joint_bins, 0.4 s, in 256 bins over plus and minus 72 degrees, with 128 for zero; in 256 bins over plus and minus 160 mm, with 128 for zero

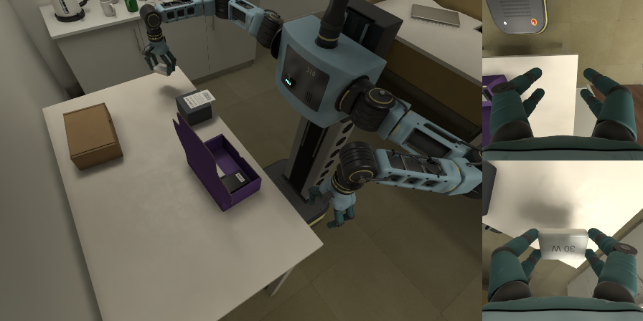R joints 113 89 -113 87 91 -90 53, 409 -549 909, 1 0 -100, 57 -82 0, 69, tips 19 -42 131, 19 44 131, -19 43 131, -19 -42 131. L joints 89 103 -76 138 100 -99 -57, 295 358 965, -1 -1 -100, 4 100 -1, 59, tips 18 38 131, 19 -38 131, -19 -38 131, -19 38 131. Torso joints 639. Base. Camera 680 494 1618, -34 -49 -80, -85 53 3

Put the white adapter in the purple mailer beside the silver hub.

126 126 134 156 131 125 116 124 128 128 128 128 128 128 128 128 128 128 128 128 128 128 128 128 128 128 128 136 128 128 128 128 128 128 128 128 128 128 128 128 128 128 128 128
